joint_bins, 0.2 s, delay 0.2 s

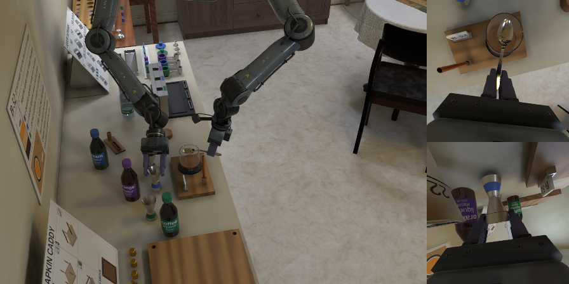R joints 38 12 -99 61 32 -37 69, 569 -7 89, 85 18 -50, -20 98 1, 47. L joints 57 39 -94 85 -52 -11 -143, 440 171 107, 0 -26 -96, -100 1 0, 11. Torso joints 758. Base. Camera 1778 505 1251, -76 -19 -62, -22 98 -3

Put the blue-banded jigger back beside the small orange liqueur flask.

128 128 128 128 128 128 128 82 128 128 128 128 128 128 128 0 128 128 128 128
